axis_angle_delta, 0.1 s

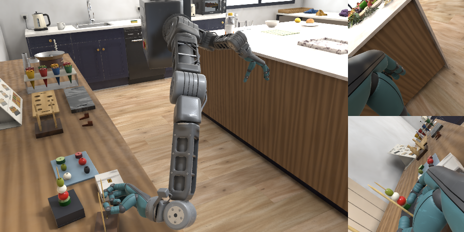R -286 -694 91, -99 -9 -5, -9 100 1, 13, tips 17 27 107, 17 67 108, 6 43 74, -10 40 66. L 459 -6 169, 0 0 -100, -100 0 0, 96, tips 15 12 123, 21 -106 124, 4 -106 125, -13 -107 122. Base. Camera -175 -1371 632, 14 90 -41, 99 -17 -4

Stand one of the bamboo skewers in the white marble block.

right position: 0.0 0.0 0.0; rotation: -0.43 -0.26 0.86 0.1; gripper: 0.9; thumb: 0.1 0.5 0.0; index: 0.1 -0.6 0.0; middle: 0.0 0.0 0.0; ring: 0.0 0.0 0.0
left position: 0.0 0.0 0.0
